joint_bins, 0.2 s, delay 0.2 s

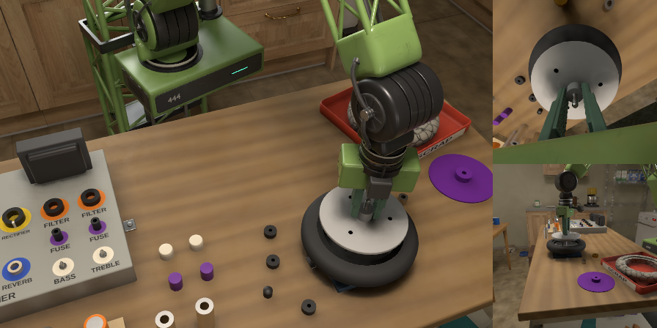R joints 4 32 106 0 43 37, 805 -47 102, 0 0 -100, 65 76 0, 24. Torso joints 567. Base. Camera 1107 -507 769, -55 40 -73, 58 81 0

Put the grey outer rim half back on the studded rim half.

128 129 128 128 127 128 0 128 128 128 128
